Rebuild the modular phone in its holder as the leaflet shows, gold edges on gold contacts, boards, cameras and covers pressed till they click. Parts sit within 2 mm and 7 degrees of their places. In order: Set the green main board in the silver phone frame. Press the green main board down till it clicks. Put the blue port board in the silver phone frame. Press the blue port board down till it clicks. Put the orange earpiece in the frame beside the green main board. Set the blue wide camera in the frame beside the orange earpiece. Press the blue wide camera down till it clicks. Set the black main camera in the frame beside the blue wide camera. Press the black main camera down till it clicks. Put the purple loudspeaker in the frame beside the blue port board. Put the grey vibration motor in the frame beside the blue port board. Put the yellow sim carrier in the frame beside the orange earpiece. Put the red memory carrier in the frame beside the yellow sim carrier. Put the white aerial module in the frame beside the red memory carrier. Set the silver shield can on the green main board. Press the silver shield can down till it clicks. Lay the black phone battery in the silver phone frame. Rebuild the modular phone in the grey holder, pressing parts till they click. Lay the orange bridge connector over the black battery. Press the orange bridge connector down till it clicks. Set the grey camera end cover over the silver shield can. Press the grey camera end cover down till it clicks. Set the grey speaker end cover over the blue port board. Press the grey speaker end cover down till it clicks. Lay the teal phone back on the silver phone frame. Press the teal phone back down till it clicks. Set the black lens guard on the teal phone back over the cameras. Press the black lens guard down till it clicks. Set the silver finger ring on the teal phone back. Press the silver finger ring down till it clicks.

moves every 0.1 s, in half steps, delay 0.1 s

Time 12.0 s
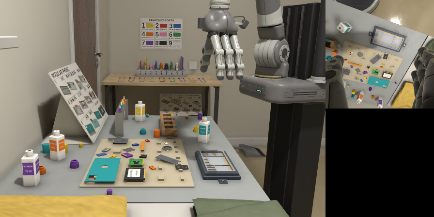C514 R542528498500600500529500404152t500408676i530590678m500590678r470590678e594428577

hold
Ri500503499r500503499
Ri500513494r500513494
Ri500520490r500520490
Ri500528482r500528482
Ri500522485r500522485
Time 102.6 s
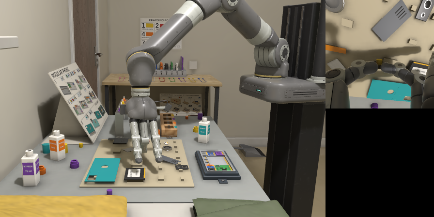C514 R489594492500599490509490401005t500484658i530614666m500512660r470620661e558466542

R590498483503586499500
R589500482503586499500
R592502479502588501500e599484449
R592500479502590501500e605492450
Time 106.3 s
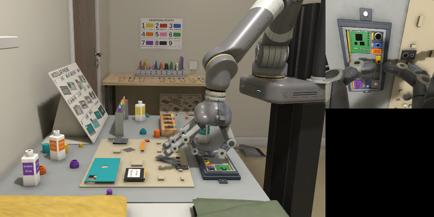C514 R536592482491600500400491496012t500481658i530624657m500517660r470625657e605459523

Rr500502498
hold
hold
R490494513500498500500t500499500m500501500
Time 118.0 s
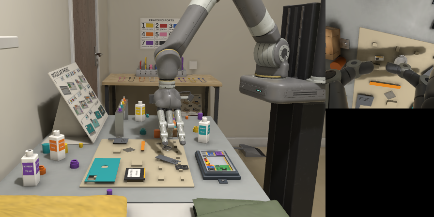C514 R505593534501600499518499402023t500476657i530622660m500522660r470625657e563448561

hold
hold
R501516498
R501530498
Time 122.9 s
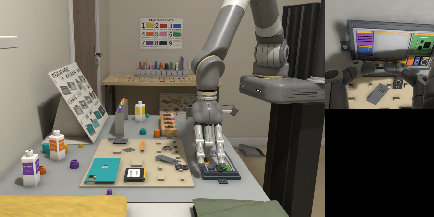C514 R536596494501600494503494400015t500480658i530618663m500517660r470618662e579450542

R500506500
R500506500
R500504500
R499502502500502500500
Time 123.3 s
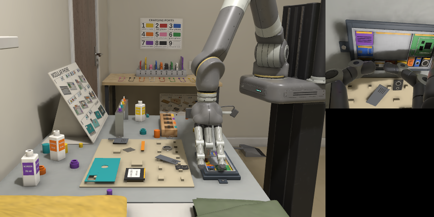C514 R536597494501600494503494400015t500480658i530618663m500517660r470618662e579450541

hold
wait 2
Ri500501499m500499500
R500500500t500499500i500501500m500499500
Rt500498500m500502500
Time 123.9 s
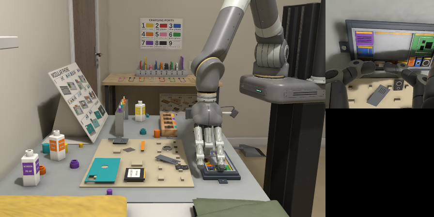C514 R536597494501600494502494400015t500480658i530618663m500517660r470618662e579451541

Rt500497500i500501499m500503500
Rt500497500i500500501m500504500
Ri500498502
Rt500498500i500500501m500501500
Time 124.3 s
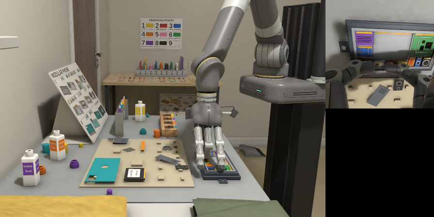C514 R536597494501600494502494400020t500477658i530619662m500520660r470618662e579451541

hold
R500498500t500499500i500504497r500502499
R500496500t500500501i500506495r500504497
R500490500i500505496r500504496
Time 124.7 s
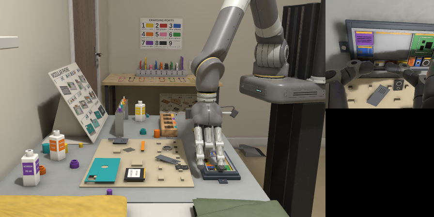C514 R536597494501600494502494400022t500476657i530615665m500521660r470619662e579451541

R500484500t500501500i500505496r500503497
R500480500i500505496r500503497
R500478500i500505495
R500482500i500504496
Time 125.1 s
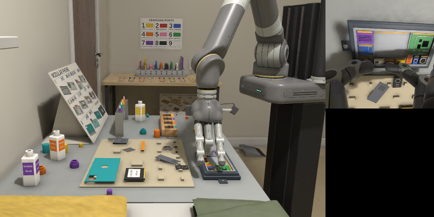C514 R536594494501600494502494400021t500476658i530621661m500521660r470623658e580449543

Ri500504496
R500498500i500503497
hold
hold
R500504500497500501500i500503497
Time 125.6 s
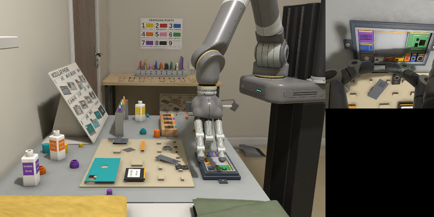C514 R536592494501600494502494400021t500477658i530619662m500521660r470624657e581448544

R500510500496500500500i500503497
R502518501496500500500i500503497
R499520502i500503497
R500518500i500503497
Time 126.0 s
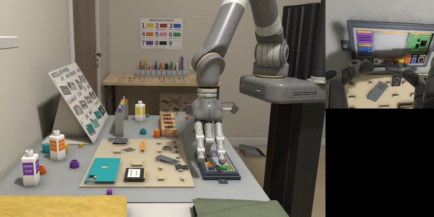C514 R536595494500600492502492400021t500477658i530617664m500521660r470624657e579449544

R500512500
R500506500i500505496
R501502498i500506495
R502500494
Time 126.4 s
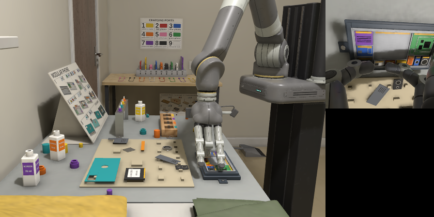C514 R536597494500600492502492400021t500477658i530617664m500521660r470624657e578450543

R501500492i500505496
R501500494i500505496
R501500494i500505496
R500498496i500504497
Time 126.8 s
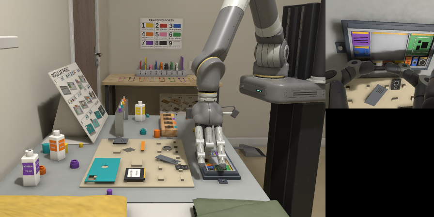C514 R536597492500600492502492400021t500477658i530622660m500521660r470624657e578450542

R499496497
R498488499
R499480502
R501476503
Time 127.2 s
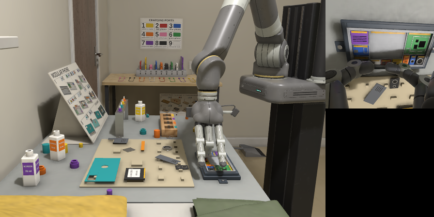C514 R536594492500600492502492400021t500477658i530624658m500521660r470624657e579449543

R500480500
R500490500
hold
hold
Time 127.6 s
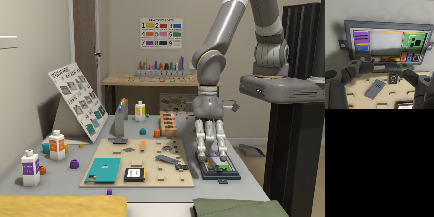C514 R536592492500600492502492400021t500477658i530624658m500521660r470624657e580448544

R484494506500516500500t500495500m500505500
R468490512499534502500
R445492522501560503500e514506482
R426498529503584503500e515516470
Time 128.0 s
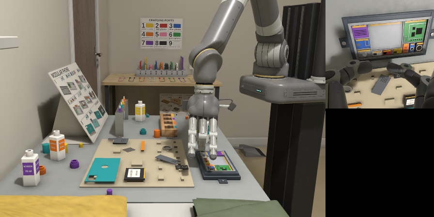C514 R531590494498600492484491402029t500473658i530624658m500525660r470624657e581447544

R416500533505598504500
R410502537506602502500
R408502536506602502500
R407504534507602503500
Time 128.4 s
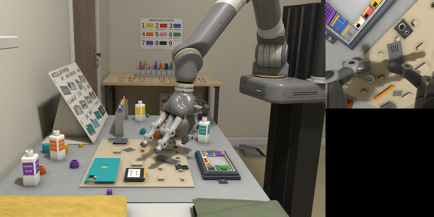C514 R509590503493600501416494447031t500472658i530624658m500526660r470624657e581456534

R407504534506602501500
R408504536504600500500
R407504538505600498500e453580468
R410506535505596498500
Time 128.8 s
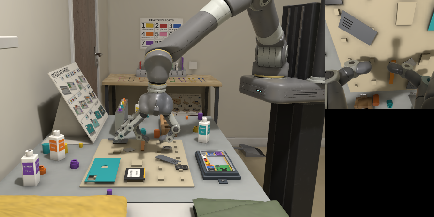C514 R489591511498599510403496522031t500472658i530624658m500526660r470624657e573472526

R424508528503584499500
R436508527503568499500
R454508519501550498500
R468510512500534500500
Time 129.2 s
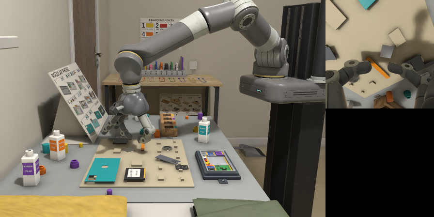C514 R476592517505599512425496566031t500472658i530624658m500526660r470624657e563483526

R484506506500516500500
hold
hold
hold
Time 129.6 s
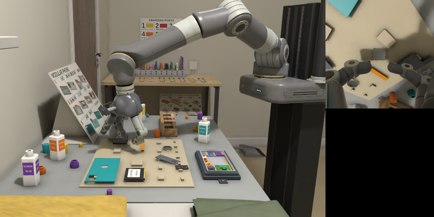C514 R473594518507599511433497574031t500472658i530624658m500526660r470624657e558488527

R500514500
R499528502
R499530502
R500524500
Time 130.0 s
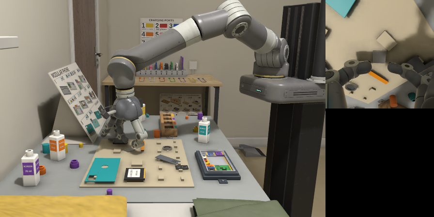C514 R473598518507599511433497574031t500472658i530624658m500526660r470624657e558489527

R501516498
R500510500
R500506500
hold
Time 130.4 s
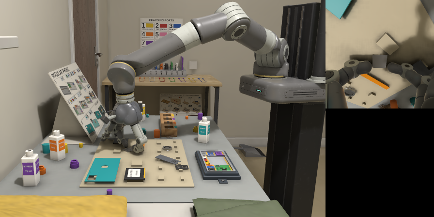C514 R473601518507599511433497574031t500472658i530624658m500526660r470624657e557492527

hold
Rt500505500m500495499
Rt500506500
Rm500495500
Rm500495500
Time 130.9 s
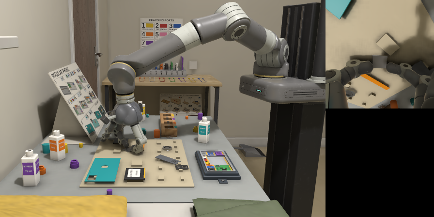C514 R473601518507599511433497574023t500476658i530624658m500522660r470624657e557492526

Rt500498500m500499500
Ri500499500m500499499r500498502
Rt500499499i500498501r500496504
R500498500t500501500i500498501m500498499r500495504
R500494500i500501499
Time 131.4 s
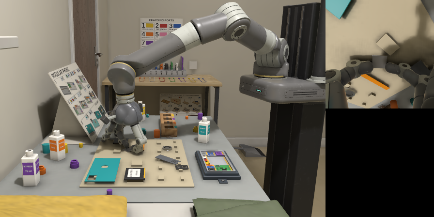C514 R473601518507599511433497574023t500475658i530620661m500521660r470623658e557492526

R500488500r500499501
R500480500r500499501
R500474500
R500472500r500499501
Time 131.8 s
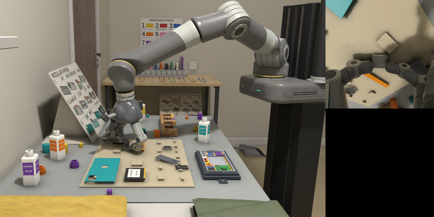C514 R473599518507599511433496574022t500475658i530617664m500521660r470620661e557490527

R500482500r500499500
hold
Rr500500499
Rt500501499r500501500
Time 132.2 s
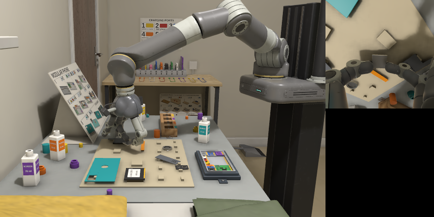C514 R473595517507599511433496574022t500475658i530617664m500521660r470617663e558488527

R504498500
R520496489500494500500
R541494476498486499500r500501499
R569496458499476497500e553470477
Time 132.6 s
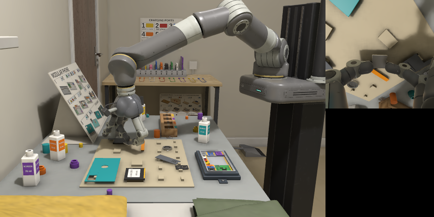C514 R475594517507599511432497573022t500475658i530617664m500521660r470619662e560487526

R591498446499468497500e570466469
R604498436499464497500
R609496434502464496500
R611498435502464496500
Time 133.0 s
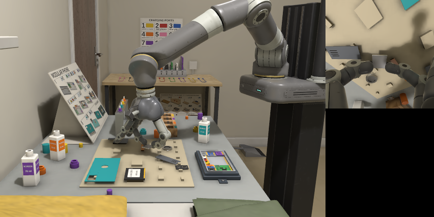C514 R496594503506599511415499553022t500475658i530617663m500521660r470618663e578477520

R609500434500464496500
R609500436500464496500
R609500436502464494500
R609500436502464494500
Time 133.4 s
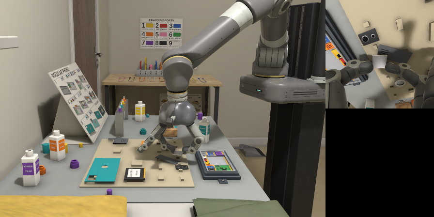C514 R517594490505599512405501531022t500475658i530617663m500521660r470618663e589472518

R604500436500466496500e560492491
R589500447502470496500
R573500458502476496500
R550506471501484498500
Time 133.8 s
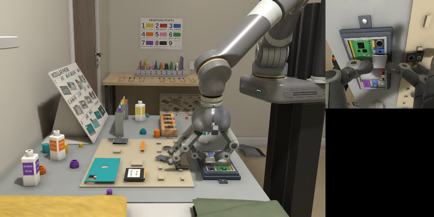C514 R541594476504599515400503503022t500475658i530617663m500521660r470618663e604470515

R529510484501490498500
R512508492
hold
R500500500498500499500
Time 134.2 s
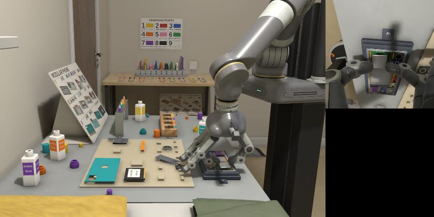C514 R547595472504599516400504497022t500475658i530617663m500521660r470618663e606471515

hold
hold
R499502502
R499506502
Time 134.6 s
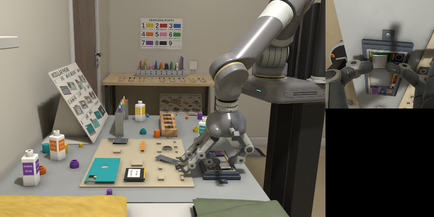C514 R547595472504599515400505496022t500475658i530617663m500521660r470618663e606471515

R499508502
hold
R500502500
hold
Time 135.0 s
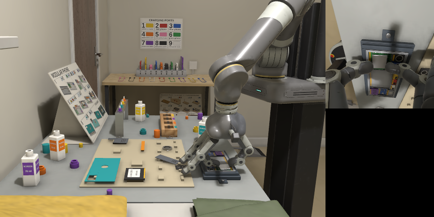C514 R547597472504599515400505497022t500475658i530617663m500521660r470618663e605471515

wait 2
Ri500502498m500499500r500502499
Rt500501500i500501500m500499500r500501500
Rt500498500m500502500
Rt500497500i500501499m500503500
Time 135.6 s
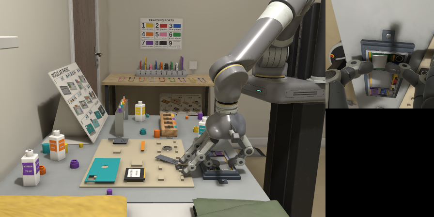C514 R547597472504599515400505497022t500475658i530616664m500521660r470618663e605471514

Rm500504500
Ri500504497r500504497
Ri500505496r500506495
Ri500505495r500506495
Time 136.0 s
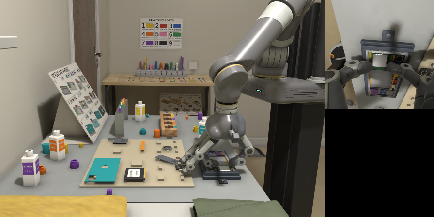C514 R547597472504599515400505497028t500473658i530618663m500524660r470617664e605471514

R500498500i500504497r500505496
R500496500i500503497
R499490502i500504496
R499484502i500502498r500502498
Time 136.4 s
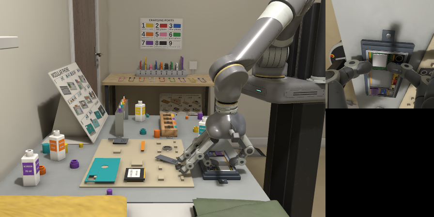C514 R547596472504599515400505497029t500472658i530622659m500525660r470623659e605471515

R500486500
hold
Rr500503497
hold
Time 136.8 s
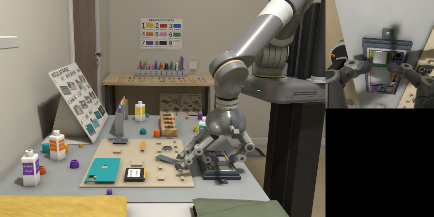C514 R547594472504599515400505497029t500472658i530625657m500525660r470622659e606470515

hold
R497498497497484503500t500496500m500505500
R493496491491464505500
R490496483486444507500m500504500
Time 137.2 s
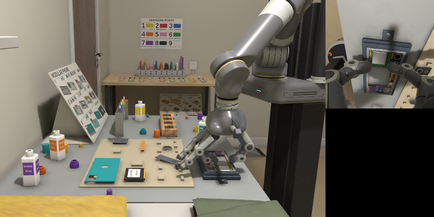C514 R546594471500599513401502483035t500470658i530625657m500528660r470622659e606468517

R487500479484430506500
R485502478482430505500r500504496
R486502483483438504500e471476522
R488504488488454502500
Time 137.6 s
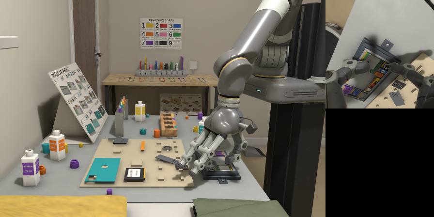C514 R543594467494600500419495442038t500468657i530625657m500530660r470622659e602463520

R493508491491470500500
R498512495494484499500
R498514499
R499518502
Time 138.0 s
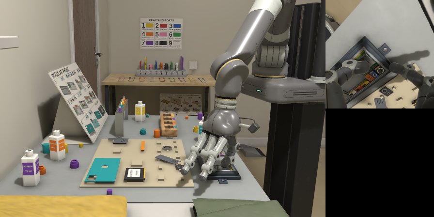C514 R542596465494600493433491427038t500468658i530625657m500530660r470622659e597461523

R500522500
R500528500
R499534497t500499503
R499532497
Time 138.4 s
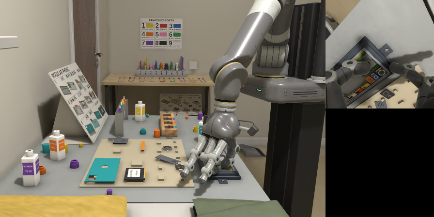C514 R542598466495600494432492427037t500470654i530625657m500530660r470622659e596462522

R499526497499500502500t500498506
R499506497t500498507
R499484497
R499484497t500497507
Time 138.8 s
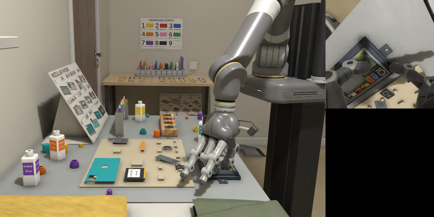C514 R542597465495600495433493426037t500469657i530625657m500530660r470622659e596463522

R500490500t500499503
Rt500500499
Rt500501497
Rt500501497
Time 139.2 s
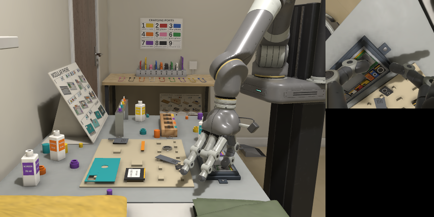C514 R542596465494600494432491427039t500468660i530625657m500530660r470622659e597461523

hold
R500502500
R500506500
R500508500
R500508500
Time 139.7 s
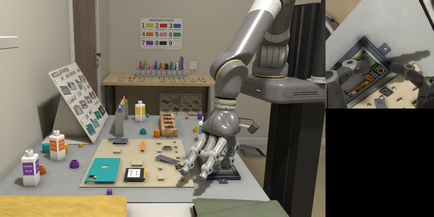C514 R542596465494600494432491427038t500468658i530625657m500530660r470622659e597461523

R500506500
hold
hold
R491484500500490500500t500492503m500507502
R478464499500476500500t500491503
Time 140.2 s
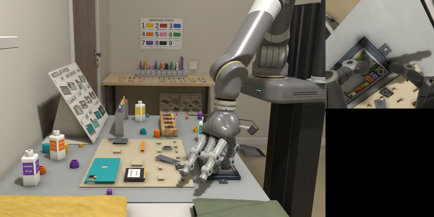C514 R542597465494600494433492426038t500468658i530625657m500530660r470622659e596461523

R452458499501448498500t500493503
R427466497503422499500t500498501m500502501
R415476496503410499500e420518518
R415484494503408499500
